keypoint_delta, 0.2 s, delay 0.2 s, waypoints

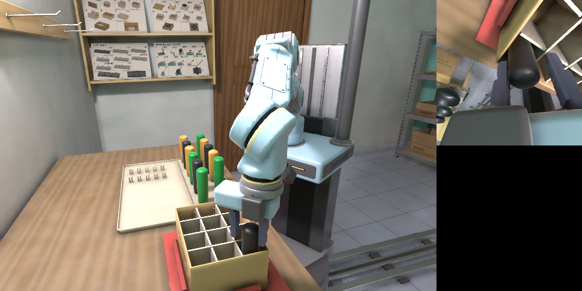R 66 306 389, 1 100 0, -88 1 47, 41. Camera 427, -1 33 94, 100 2 0

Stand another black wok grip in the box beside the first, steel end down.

R502474498499500501499500501
